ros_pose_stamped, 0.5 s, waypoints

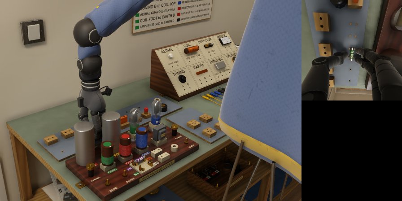R 696 111 31, 0 0 -100, -100 -1 0, 19, tips 0 -21 176, 15 21 178, -15 20 178. Base. Camera -166 665 670, 65 -62 -44, -68 -73 4
pose: {position: {x: 0.6961, y: 0.1114, z: 0.0309}, orientation: {x: 0.710, y: -0.704, z: -0.002, w: 0.001}}
gripper: {position: 0.0194}
thumb: {thumb_x: 0.0000, thumb_y: -0.0215, thumb_z: 0.1762}
index: {index_x: 0.0152, index_y: 0.0206, index_z: 0.1780}
middle: {middle_x: -0.0152, middle_y: 0.0202, middle_z: 0.1781}
base: {forward: 0.0000, left: 0.0000, turn_left: 0.000}

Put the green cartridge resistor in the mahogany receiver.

pose: {position: {x: 0.6961, y: 0.1114, z: 0.0249}, orientation: {x: 0.707, y: -0.707, z: 0.002, w: 0.001}}
gripper: {position: 0.0129}
thumb: {thumb_x: 0.0000, thumb_y: -0.0184, thumb_z: 0.1770}
index: {index_x: 0.0152, index_y: 0.0169, index_z: 0.1777}
middle: {middle_x: -0.0152, middle_y: 0.0166, middle_z: 0.1777}
base: {forward: 0.0001, left: -0.0001, turn_left: -0.001}
